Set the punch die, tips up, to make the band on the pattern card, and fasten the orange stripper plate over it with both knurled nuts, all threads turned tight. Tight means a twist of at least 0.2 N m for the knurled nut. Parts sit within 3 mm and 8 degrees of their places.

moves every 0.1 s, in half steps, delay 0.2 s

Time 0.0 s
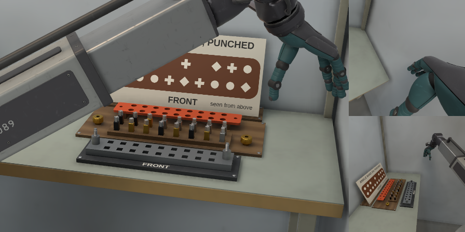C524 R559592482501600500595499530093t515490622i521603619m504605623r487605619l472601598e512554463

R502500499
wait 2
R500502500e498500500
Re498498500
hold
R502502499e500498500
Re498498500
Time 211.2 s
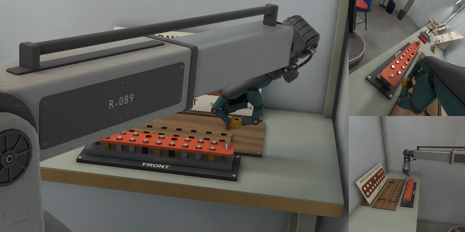C524 R537633531500600501400500505005t518529605i518564605m507533570r492529564l483531557e549582513

R482512471498466500500
R490522483498468500500
R496522493498476500500
hold
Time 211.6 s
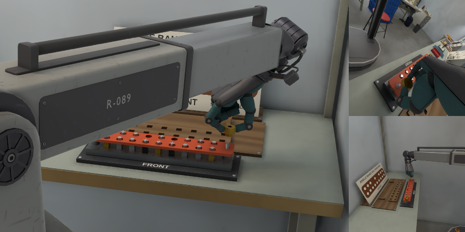C524 R532635524500600501402500479005t518529605i518564605m507533570r492529564l483531557e544583513

hold
hold
R502502499
R502506499
R502508499
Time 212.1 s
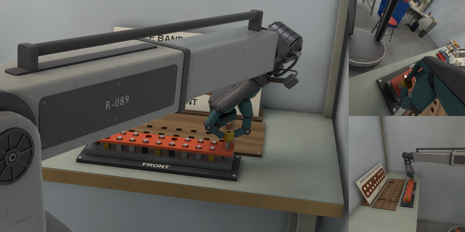C524 R532637524500600501404501471005t518529605i518564605m507533570r492529564l483531557e543585515

R502508500
R502508500
R500508500
R500506498
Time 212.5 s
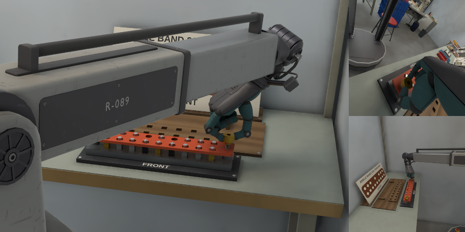C524 R532638524500600500404500472005t518529605i518564605m507533570r492529564l483531557e543587515

R502506500
R502504500
hold
R502500500
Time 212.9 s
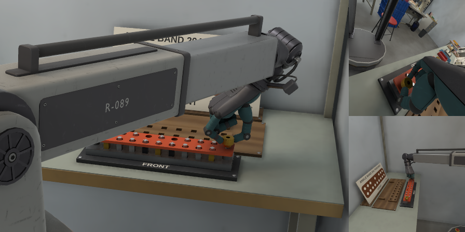C524 R532640524500600500404501472005t518529604i518565605m507533570r492529564l483531557e543588515

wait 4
Rt499506497r499500498l501500500
R502500499500508502500t499509495i502488495l501500501
R502500500500526502500t499510495i502487494
R502500500500546500500
R502500500500564500500t501510495
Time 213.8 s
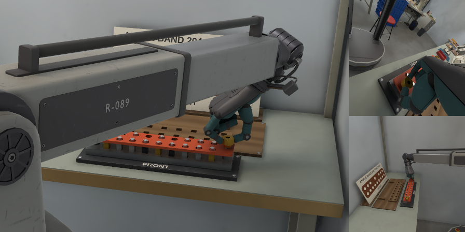C524 R532640524500600500403500476004t517530604i518565605m507533570r492529564l483531557e543588514

R502500500502582500500
R504500501502596500500
R502500499502604500500
R502500499502608500500
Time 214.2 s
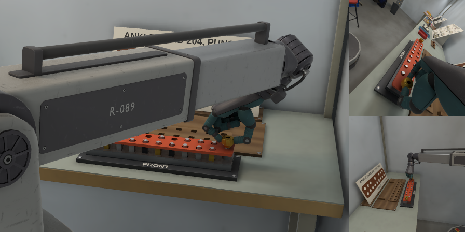C524 R533640524501600500404500530004t517529604i518565605m507533570r492529564l483531557e544588502

R502500499502608500500
R502500499500608500500
R500500498500608500500
R500500498500608498500
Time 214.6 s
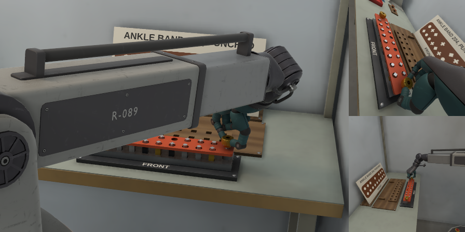C524 R533640523500600500456500590004t517529604i518565605m507533570r492529564l483531557e535587483

R500500498500606498500
R500500498500600498500
R500500498500600498500
R500500500499598496500
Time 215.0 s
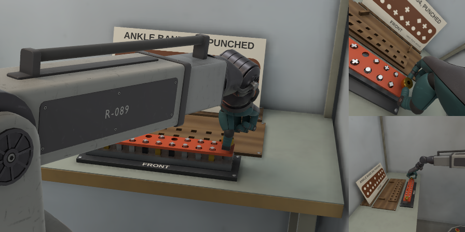C524 R533640523499600500534500594004t517529604i518565605m507533570r492529564l483531557e516587475

R500500500499598498500
R500500500499602498500
R500500500497606497500
R500500500497610497500
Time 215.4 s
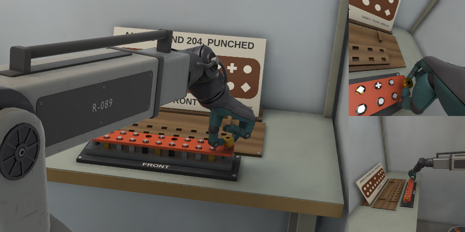C524 R533640523498600502589501546004t516530604i518565605m507533570r492529564l483531557e500587482

R500500500497610497500
R502500500496610499500
R502500500496610501500
R501500502496610501500
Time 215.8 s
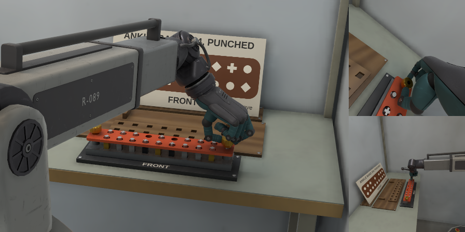C524 R532640523500600502594501466004t516530604i518565605m507533570r492529564l483531557e495587501

R501500502496608501500t502511494
R501500502496592501500
R502500500495568503500
R502498500497538503500
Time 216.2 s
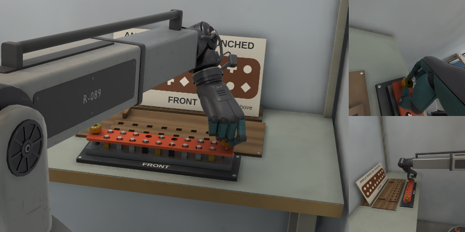C524 R532640523501600502542501409004t516530604i518565605m507533570r492529564l483531557e505588521

R502498500498514501500
hold
hold
R502500500500496502500t502508496i502491496r500500499l501500500
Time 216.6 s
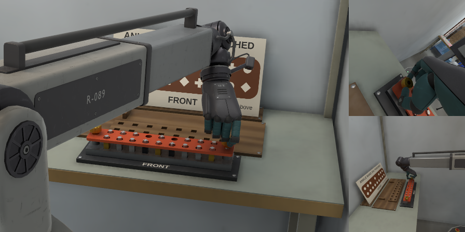C524 R532640523501600501518501402004t516530604i518565605m507533570r492529564l483531557e512588526

R502500499500488502500t501502499i501497499l501500500
R502500499498474500500t500499500i500501500r499500500l500500501
R502500499498460500500r499500500l500500501
R502500499500440500500t499499500r500500499
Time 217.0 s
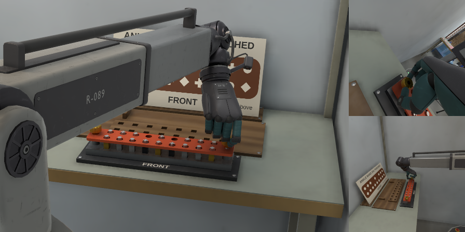C524 R532640523500600501524501403005t517529605i518565606m507533570r492528564l483531556e512588526

R502500499500424500500t499499500i500501500r500500499l501500500
R500500498500408500500t499496500i500503500
R503500497502398499500t499492502i499507500m500501506r500500503l500500502
R503498497502394499500t500494500i499505500m500502509r500501506l500500508
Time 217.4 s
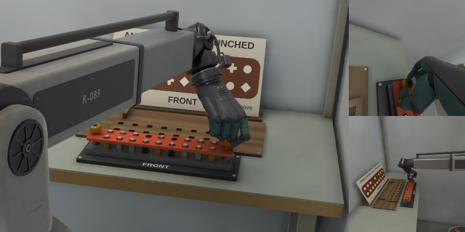C524 R532640523500600500567500426008t516528605i518567606m507533570r492528564l483531557e503588519

R502498499502392499500t501498499m499502509l500499508
R502500500502390499500i500500499m499502508r499502509l500501506
R502500499502392499500m499502507l500501503
R502500499502394500500t500501500m500501503r500502504l500501502
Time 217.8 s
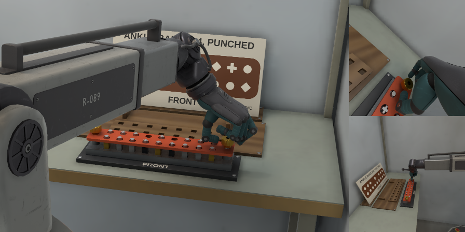C524 R532640523500600500600500496017t517522605i517573606m506535579r492529571l482530563e495587500

R504498499502394500500m500501503r500501503l500501505
R504498501504396501500l500501505
R504498501504400501500
R506498501504402501500m500500502
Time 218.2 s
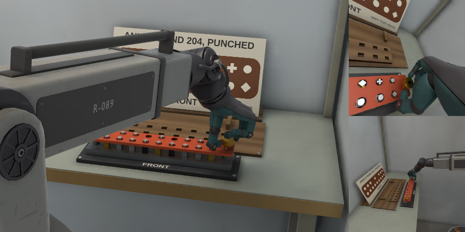C524 R533640523500600499572501569017t517523604i517573605m506536585r491531577l482532568e501587481

R505498503503400503500
R503500505501396502500
R503500505501392502500
R501500502501392504500
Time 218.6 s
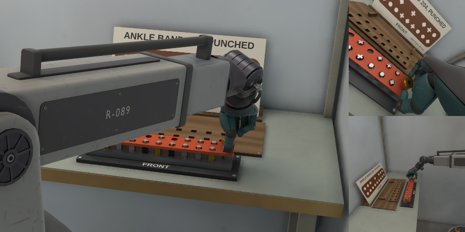C524 R533640523501600500505500600016t517523604i517573605m506536587r491531579l482532570e517587475

R501498502501392504500
R501498504501392504500
R501500502500392502500
R500500502498392501500
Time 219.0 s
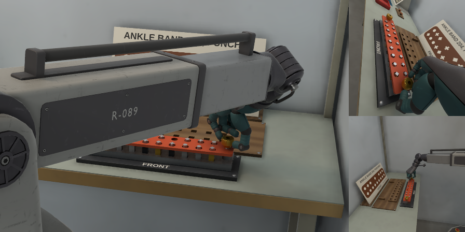C524 R533640523501600501431500573016t517523604i517573605m506536587r491531579l482532570e536588484

R500498502498392501500
R500498502497402503500
R500498502497420503500
R500498502498450501500
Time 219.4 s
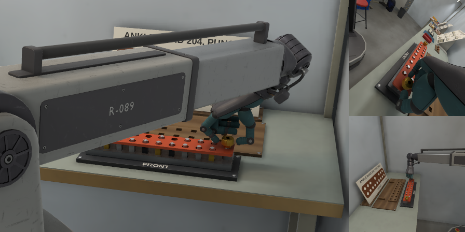C524 R533641524501600502400501502016t517523604i517573605m506536587r491531579l482532570e544588504

R500498500498480500500
hold
hold
hold
